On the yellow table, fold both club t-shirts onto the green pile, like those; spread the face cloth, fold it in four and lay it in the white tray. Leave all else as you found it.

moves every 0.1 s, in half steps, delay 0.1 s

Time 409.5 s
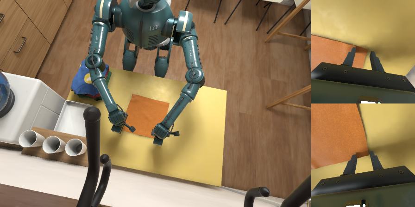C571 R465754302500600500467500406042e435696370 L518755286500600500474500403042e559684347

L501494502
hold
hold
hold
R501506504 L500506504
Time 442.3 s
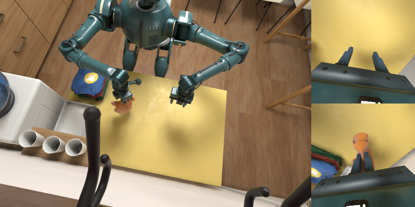C571 R469720328497599487558491419011e410678377 L543723327498600492595500470058e607667373

R473488468490532495500
R473490470487530494500
R475494469487530494500
R473494470487532494500
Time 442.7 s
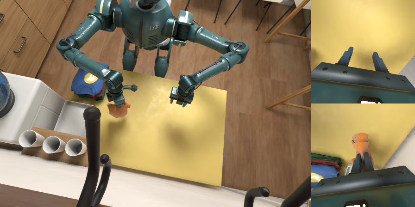C571 R462717320496598478534481408010e407677378 L543723327498600492595500470058e607667373

R473494470487532494500
R471494468487532494500
R471496468487530494500
R471496470489530494500
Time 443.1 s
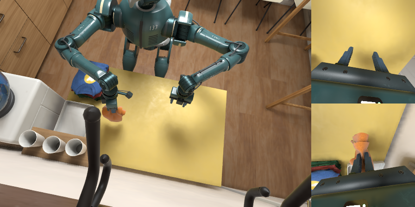C571 R457716313495596471514472405010e406677379 L543723327498600492595500470058e607667373

R478498476492524495500
R485498482492518497500
R492500490
R497500499
